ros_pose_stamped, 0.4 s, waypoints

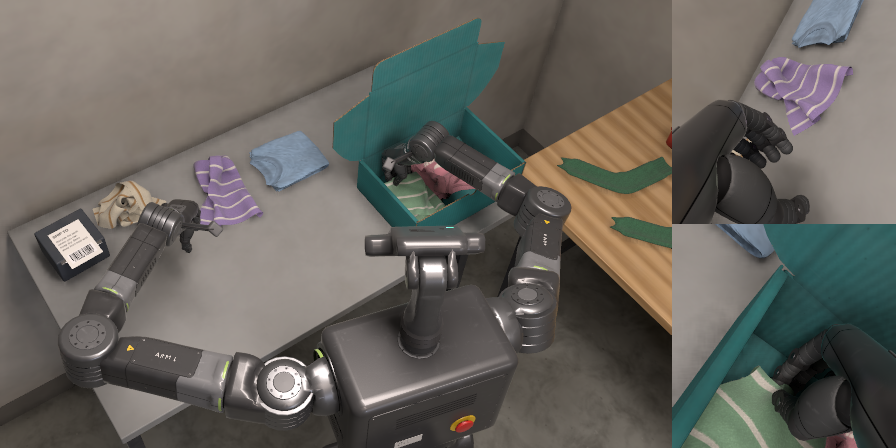R 614 -246 37, -14 -5 -99, 95 26 -15, 0, tips 16 47 120, 23 57 126, 5 55 126, -13 48 122, -27 50 109. L 542 279 128, 3 -2 -100, -91 42 -4, 42, tips 15 -19 125, 21 -75 125, 4 -75 125, -13 -76 122, -27 -77 110. Base. Camera -519 369 1560, 56 -23 -80, -34 -94 3
right_pose: {position: {x: 0.6142, y: -0.2456, z: 0.0366}, orientation: {x: -0.605, y: -0.793, z: 0.061, w: 0.042}}
right_gripper: {position: 0.0000}
right_thumb: {thumb_x: 0.0155, thumb_y: 0.0470, thumb_z: 0.1201}
right_index: {index_x: 0.0228, index_y: 0.0565, index_z: 0.1260}
right_middle: {middle_x: 0.0054, middle_y: 0.0553, middle_z: 0.1260}
right_ring: {ring_x: -0.0128, ring_y: 0.0482, ring_z: 0.1216}
right_little: {little_x: -0.0275, little_y: 0.0499, little_z: 0.1095}
left_pose: {position: {x: 0.5417, y: 0.2791, z: 0.1282}, orientation: {x: -0.537, y: 0.843, z: -0.016, w: 0.009}}
left_gripper: {position: 0.0415}
left_thumb: {thumb_x: 0.0150, thumb_y: -0.0186, thumb_z: 0.1246}
left_index: {index_x: 0.0210, index_y: -0.0751, index_z: 0.1254}
left_middle: {middle_x: 0.0041, middle_y: -0.0750, middle_z: 0.1250}
left_ring: {ring_x: -0.0126, ring_y: -0.0759, ring_z: 0.1217}
left_little: {little_x: -0.0274, little_y: -0.0771, little_z: 0.1096}
base: {forward: 0.0000, left: 0.0000, turn_left: 0.000}

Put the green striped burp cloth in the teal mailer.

right_pose: {position: {x: 0.6166, y: -0.2453, z: 0.0347}, orientation: {x: -0.605, y: -0.793, z: 0.055, w: 0.041}}
right_thumb: {thumb_x: 0.0211, thumb_y: 0.0780, thumb_z: 0.0998}
right_index: {index_x: 0.0188, index_y: 0.0297, index_z: 0.1125}
right_middle: {middle_x: 0.0051, middle_y: 0.0408, middle_z: 0.1185}
left_pose: {position: {x: 0.5417, y: 0.2790, z: 0.1282}, orientation: {x: -0.537, y: 0.844, z: -0.016, w: 0.009}}
left_gripper: {position: 0.0418}
left_thumb: {thumb_x: 0.0145, thumb_y: -0.0189, thumb_z: 0.1241}
left_index: {index_x: 0.0209, index_y: -0.0756, index_z: 0.1254}
left_middle: {middle_x: 0.0040, middle_y: -0.0752, middle_z: 0.1250}
left_ring: {ring_x: -0.0126, ring_y: -0.0761, ring_z: 0.1213}
left_little: {little_x: -0.0273, little_y: -0.0773, little_z: 0.1095}
